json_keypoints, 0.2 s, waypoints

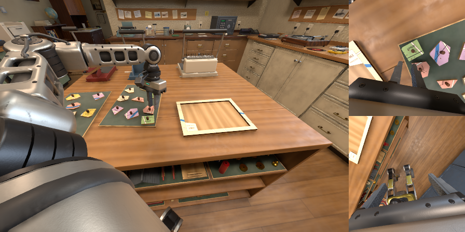R 306 -153 331, 0 0 -100, 0 -100 0, 110. L 387 397 85, -12 -2 -99, -7 100 -1, 24. Base. Head 38 41. Camera 106 53 397, 59 47 -66, 62 -78 0
{"right": {"points": [305.5, -152.6, 451.2, 305.6, -87.6, 331.2, 305.6, -217.6, 331.2]}, "left": {"points": [401.1, 398.5, 204.6, 385.3, 418.4, 85.2, 388.4, 374.8, 85.6]}, "base": [0.0, 0.0, 0.000], "head": [0.669, 0.717]}

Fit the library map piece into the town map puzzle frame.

{"right": {"points": [305.5, -152.9, 451.2, 305.5, -87.9, 331.2, 305.5, -217.9, 331.2]}, "left": {"points": [412.0, 428.2, 195.4, 395.3, 449.2, 76.5, 398.6, 405.6, 76.3]}}
